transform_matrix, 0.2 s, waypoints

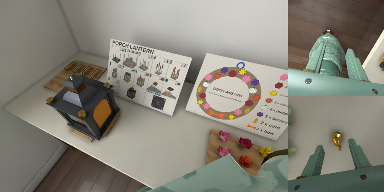R 63 -793 61, 1 -1 -100, 79 61 0, 48. L 299 369 198, 0 -1 -100, 77 -63 0, 40. Base. Head -20 51. Camera 147 -27 583, 59 -22 -78, -35 -94 0
right matrix: -0.608 0.794 0.007 0.063 0.794 0.608 -0.006 -0.793 -0.009 0.002 -1.000 0.061; gripper: 0.048
left matrix: 0.633 0.774 -0.001 0.299 0.774 -0.633 -0.007 0.369 -0.006 0.004 -1.000 0.198; gripper: 0.040
base: 0.000 0.000 0.000
head: -0.357 0.890

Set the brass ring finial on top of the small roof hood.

right matrix: -0.601 0.799 0.006 0.064 0.799 0.601 -0.006 -0.792 -0.008 0.002 -1.000 0.036
head: -0.356 0.890
